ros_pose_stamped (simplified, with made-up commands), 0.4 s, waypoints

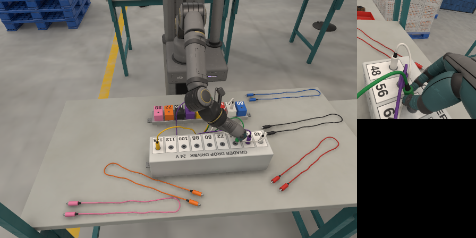R 590 130 135, -31 36 -88, 77 64 0, 3, tips 13 29 104, 13 50 105, 5 38 53. Base. Camera 1087 -102 748, -69 4 -72, 7 100 -1
pose: {position: {x: 0.5903, y: 0.1296, z: 0.1346}, orientation: {x: -0.410, y: -0.879, z: -0.103, w: 0.222}}
gripper: {position: 0.0029}
thumb: {thumb_x: 0.0126, thumb_y: 0.0287, thumb_z: 0.1045}
index: {index_x: 0.0131, index_y: 0.0503, index_z: 0.1051}
middle: {middle_x: 0.0055, middle_y: 0.0380, middle_z: 0.0525}
base: {forward: 0.0000, left: 0.0000, turn_left: 0.000}

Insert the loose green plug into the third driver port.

pose: {position: {x: 0.5903, y: 0.1296, z: 0.1306}, orientation: {x: -0.410, y: -0.879, z: -0.103, w: 0.220}}
gripper: {position: 0.0008}
thumb: {thumb_x: 0.0136, thumb_y: 0.0370, thumb_z: 0.1021}
index: {index_x: 0.0140, index_y: 0.0423, index_z: 0.1033}
base: {forward: 0.0010, left: 0.0000, turn_left: 0.000}
